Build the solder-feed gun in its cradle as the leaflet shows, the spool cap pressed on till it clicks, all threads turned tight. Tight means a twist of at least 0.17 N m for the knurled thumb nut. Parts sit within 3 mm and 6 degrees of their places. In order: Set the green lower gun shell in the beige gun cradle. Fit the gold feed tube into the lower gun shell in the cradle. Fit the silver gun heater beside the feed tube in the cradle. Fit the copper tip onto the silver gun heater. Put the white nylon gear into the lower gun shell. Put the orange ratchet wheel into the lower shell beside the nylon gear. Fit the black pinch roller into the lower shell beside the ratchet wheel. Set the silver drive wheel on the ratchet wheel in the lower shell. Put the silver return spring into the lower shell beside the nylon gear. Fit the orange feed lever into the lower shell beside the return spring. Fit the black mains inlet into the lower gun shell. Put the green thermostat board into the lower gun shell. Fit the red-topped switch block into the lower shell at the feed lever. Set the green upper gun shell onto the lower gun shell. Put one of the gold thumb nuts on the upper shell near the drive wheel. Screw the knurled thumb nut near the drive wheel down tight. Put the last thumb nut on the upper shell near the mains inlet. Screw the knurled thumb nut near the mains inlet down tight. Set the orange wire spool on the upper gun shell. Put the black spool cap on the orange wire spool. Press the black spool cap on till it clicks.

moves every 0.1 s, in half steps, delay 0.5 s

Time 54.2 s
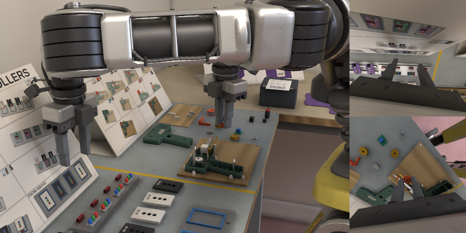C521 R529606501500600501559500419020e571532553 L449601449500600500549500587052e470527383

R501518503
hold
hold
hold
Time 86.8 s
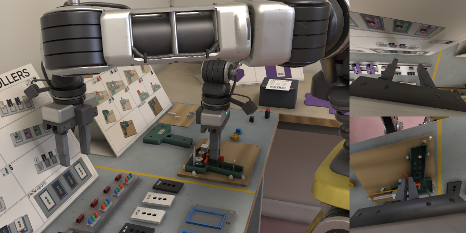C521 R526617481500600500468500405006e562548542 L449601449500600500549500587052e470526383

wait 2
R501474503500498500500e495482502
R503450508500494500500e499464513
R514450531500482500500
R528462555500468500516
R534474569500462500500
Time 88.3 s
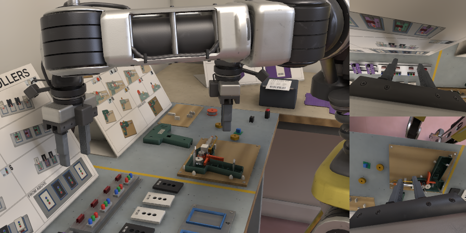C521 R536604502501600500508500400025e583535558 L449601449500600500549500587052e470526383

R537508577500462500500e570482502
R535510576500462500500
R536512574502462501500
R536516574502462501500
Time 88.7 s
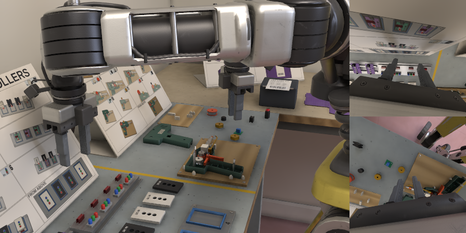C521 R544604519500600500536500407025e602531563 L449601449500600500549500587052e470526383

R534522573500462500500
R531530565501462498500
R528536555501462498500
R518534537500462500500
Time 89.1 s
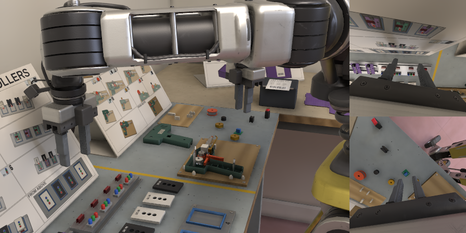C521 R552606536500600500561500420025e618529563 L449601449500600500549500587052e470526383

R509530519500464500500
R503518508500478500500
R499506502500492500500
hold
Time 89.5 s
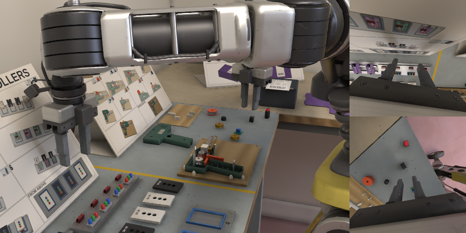C521 R560612551500600500581500441025e626529561 L449601449500600500549500587052e470526383

hold
hold
R501508498502500501500
R501516498
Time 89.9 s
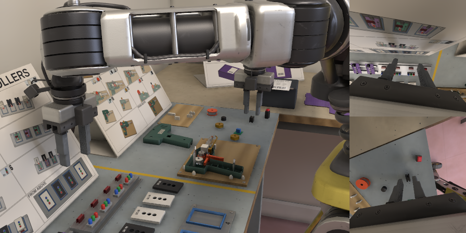C521 R562617555500600499591500459025e626530561 L449601449500600500549500587052e470526383

R501518498
R500516500
R500510500
hold
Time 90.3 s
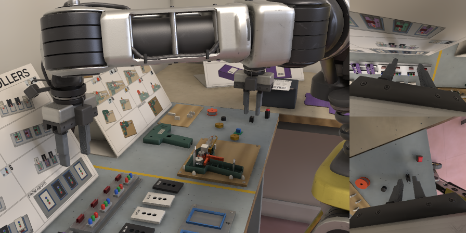C521 R562618555500600500591500459025e626531561 L449601449500600500549500587052e470526383

hold
R500500500500500500482
hold
hold
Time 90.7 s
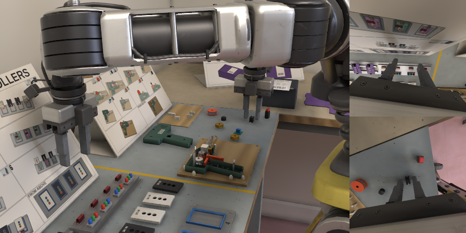C521 R562621555500600500591500459025e625532561 L449601449500600500549500587052e470526383

hold
hold
R500500500500500500496
hold
R500500500500500500504
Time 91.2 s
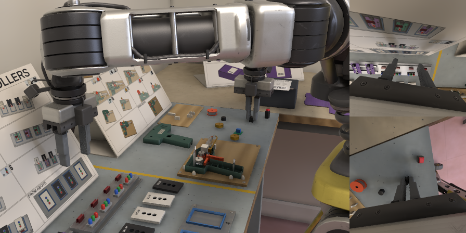C521 R562621555500600500591500459010e625532561 L449601449500600500549500587052e470526383

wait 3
R501474498
R499450488
R490450456
R479460422500498500500e477488507
R476470405500496500500
R476480400498496499500
R477488397
R475490398500498500500
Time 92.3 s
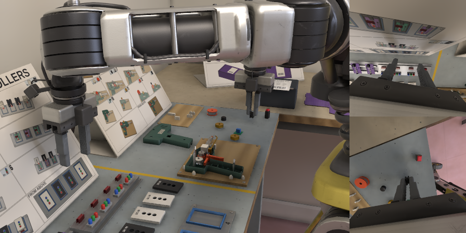C521 R561614553500600501591501459010e627530561 L449601449500600500549500587052e470526383

R475492398500496500500e407510501
R475494398e401510496
R475494398498498499500e393516483
R476496396498496499500e391524474
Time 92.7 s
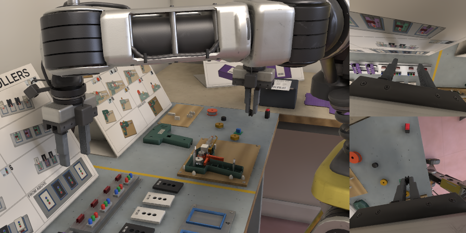C521 R556608532500600500592500461010e615530563 L449601449500600500549500587052e470526383

R476498396e390526462
R477500399499498502500e393524450
R475500398499498502500
R475502398500496500500
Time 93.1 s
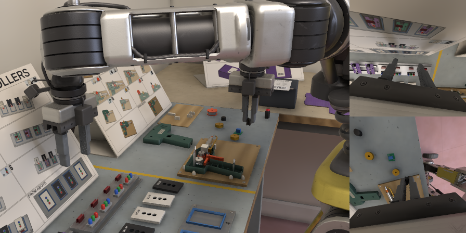C521 R551607509500600501593500463010e592533561 L449601449500600500549500587052e470526383

R477510403
R479518413
R487532448497498501500
R497540483
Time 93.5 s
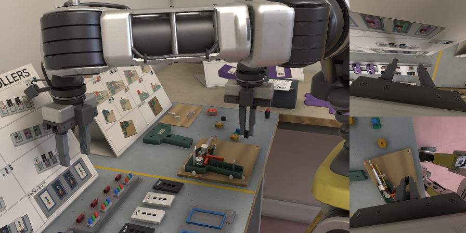C521 R545606486500600500594500465010e568539550 L449601449500600500549500587052e470526383

R502528501
hold
hold
hold
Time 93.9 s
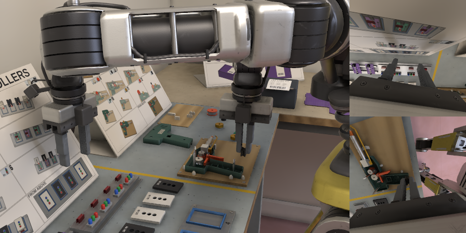C521 R540609466500600500594500467010e554545536 L449601449500600500549500587052e470526383

hold
hold
hold
R498502499
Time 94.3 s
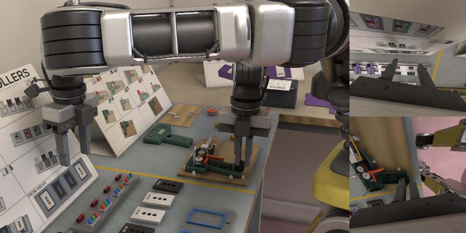C521 R540614466500600500595500468010e555547536 L449601449500600500549500587052e470526383

R498504499
R498508499
R500512500
R500514500
R500510500502500501500
R500504500
hold
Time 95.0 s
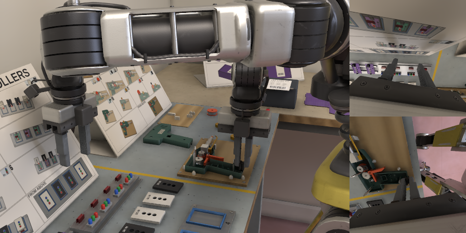C521 R540615466500600500595500468010e555548535 L449601449500600500549500587052e470526383

hold
R500500500500500500510
R500500500500500500503
hold
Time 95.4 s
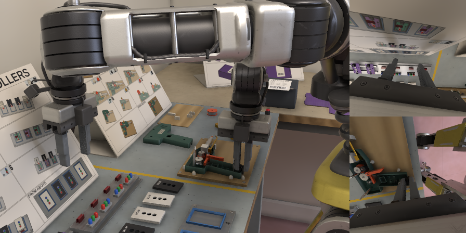C521 R540617466500600500595500468010e554549535 L449601449500600500549500587052e470526383

hold
hold
hold
hold
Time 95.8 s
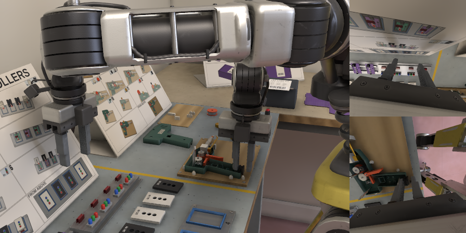C521 R540617465500600500595500468018e554549535 L449601449500600500549500587052e470526383

hold
R500472500
R500440500
R501414507500502500500
R503402517500504500500
R504404539500504500500
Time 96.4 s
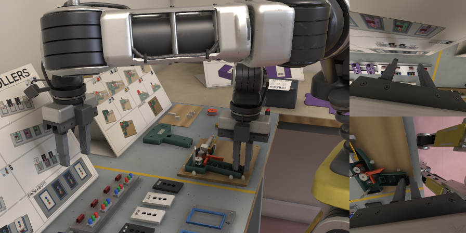C521 R540617466500600500595501468013e554549535 L449601449500600500549500587052e470526383

R506416562501506498513
R510434582501506498500
R513452596500506500500
R513470605500506500500
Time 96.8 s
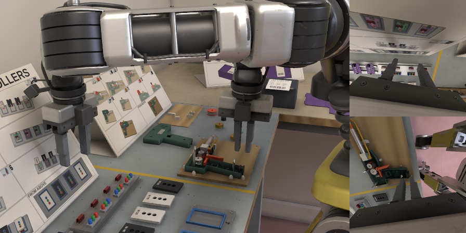C521 R540599467499600500594501466013e554540538 L449601449500600500549500587052e470526383

R512486607501506498500
R512504607501506498500
R512518607500506500500e613496533
R512536603500506500500
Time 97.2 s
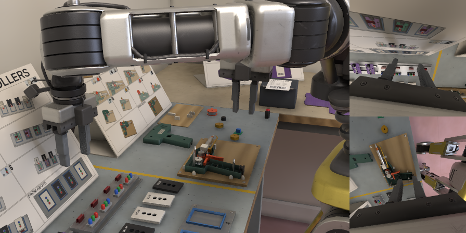C521 R542584484499600500593501462026e568530552 L449601449500600500549500587052e470526383

R511550595500506500500
R511566585501504498500
R508578572503504499500
R505590555502506501500
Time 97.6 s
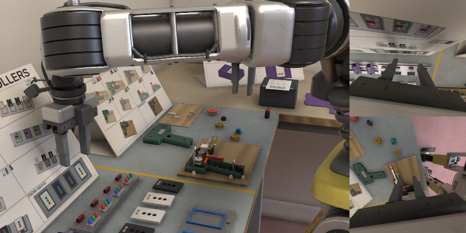C521 R545584508500600500591500458026e594528562 L449601449500600500549500587052e470526383

R504594539500506500500
R503582521500506500500
R501562507502506501500
R499532502
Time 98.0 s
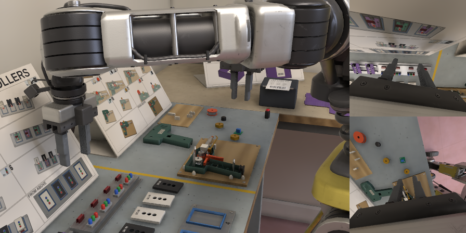C521 R547598527500600500589500455026e609533563 L449601449500600500549500587052e470526383

hold
R500500500
hold
hold
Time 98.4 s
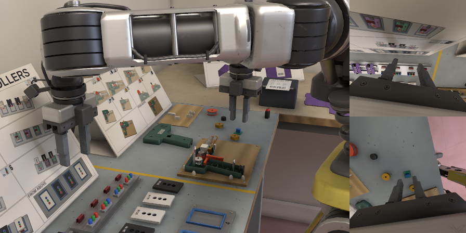C521 R548616533500600500587500451026e610539562 L449601449500600500549500587052e470526383

R503506499
R503514499497500501500
R502516501
R499514502500500500500
hold
R500504500
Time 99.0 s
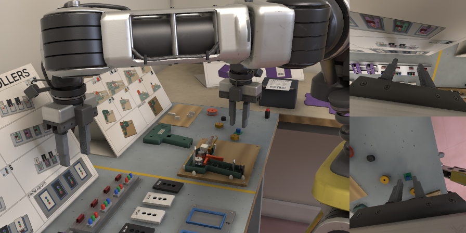C521 R548618533500600500587500450026e610540562 L449601449500600500549500587052e470526383

R500502500500500500481
hold
hold
hold
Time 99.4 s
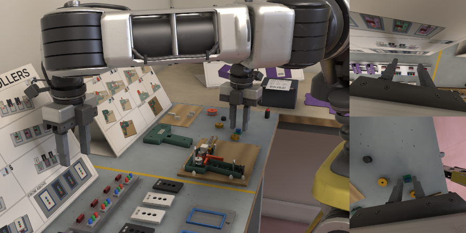C521 R548621533500600499587500450026e610541562 L449601449500600500549500587052e470526383

hold
hold
R498474495500498500500e497482503
R496448485
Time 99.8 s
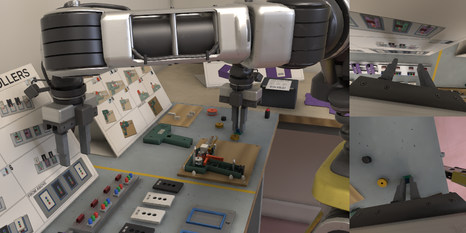C521 R548621533500600499587500450011e610541562 L449601449500600500549500587052e470526383

R488446455500496500500
R477458421500494500500
R471472401500492500500
R471484396500492500500
R471492396500492500500
R469496395500492500500
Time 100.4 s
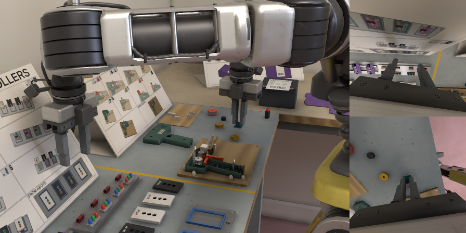C521 R547613528500600499588500452011e608538562 L449601449500600500549500587052e470526383

R469500395500492500500e395522451
R469506395500492500500e400522445
R470512398500494500500e409526436
R474518404498494499500
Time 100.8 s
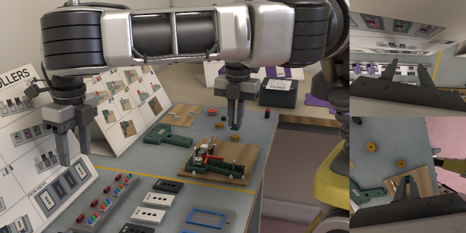C521 R541608506500600500590500457011e588542559 L449601449500600500549500587052e470526383

R480524429499492502500
R488528455499492502500
R494518480
R498506495
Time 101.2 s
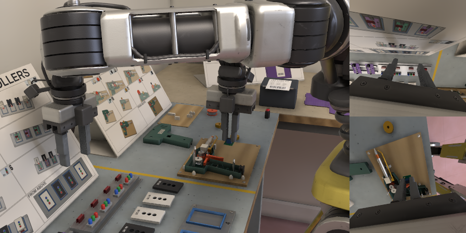C521 R534610483500600501593500462011e566547546 L449601449500600500549500587052e470526383

hold
hold
hold
R500502500500498500500
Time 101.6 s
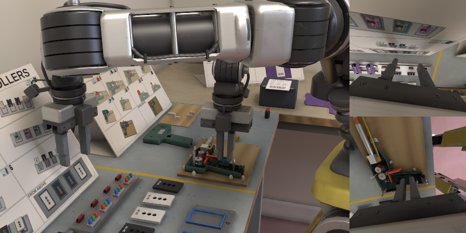C521 R531614471500600500594500467011e558552537 L449601449500600500549500587052e470526383

R500504500
R500508500
R500512500
R500512500
R500508500
R500504500
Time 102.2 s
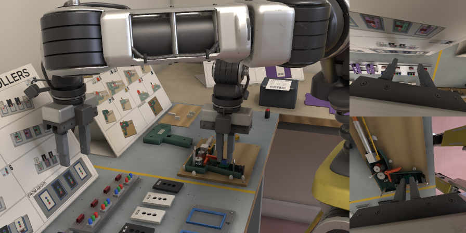C521 R531615471500600500595500467011e558552537 L449601449500600500549500587052e470526383

hold
hold
R500500500500500500510
R500500500500500500504
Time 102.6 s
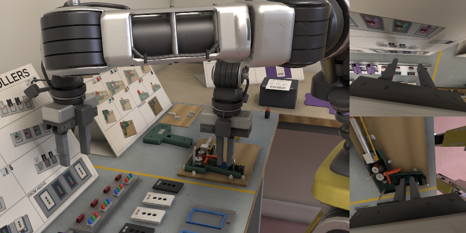C521 R531617471500600500595500468011e559553537 L449601449500600500549500587052e470526383

hold
hold
hold
hold
